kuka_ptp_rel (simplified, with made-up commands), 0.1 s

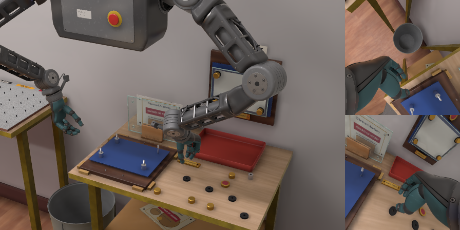R joints -25 56 -70 116 -51 -67 117, 90 -224 85, 1 3 -100, 98 -20 0, 26, tips 15 26 124, 24 67 126, 6 68 125, -10 40 66. L joints -59 40 -5 115 49 -45 95, 90 240 94, -1 -86 -50, 1 -50 86, 30, tips 15 -24 125, 24 -69 125, 6 -70 126, -10 -40 66. Torso joints 611. Base. Camera -1231 -764 1025, 80 36 -47, 42 -91 1

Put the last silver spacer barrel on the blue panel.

R: PTP_REL {A1 -0.12, A2 2.56, A3 1.54, A4 0.17, A5 1.65, A6 1.07, A7 2.32}
R: GRIP(26.0)
L: GRIP(30.1)
